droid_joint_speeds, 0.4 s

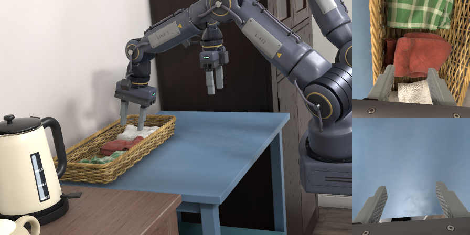R joints -13 30 3 92 -23 65 27, 481 -139 932, 0 0 -100, 0 -100 0, 70. L joints -25 56 -25 63 -3 53 101, 656 109 883, 26 0 -97, 97 -1 26, 46. Torso joints 450. Base. Camera -159 1558 1337, 41 -88 -26, -91 -39 -10

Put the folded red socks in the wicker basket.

[0.00, 0.00, 0.00, 0.00, 0.00, 0.00, 0.00, 0.36, -0.05, -0.50, 0.05, 0.56, -0.09, 0.27, -0.38, 0.41, 0.000, 0.000, 0.000, 0.000]
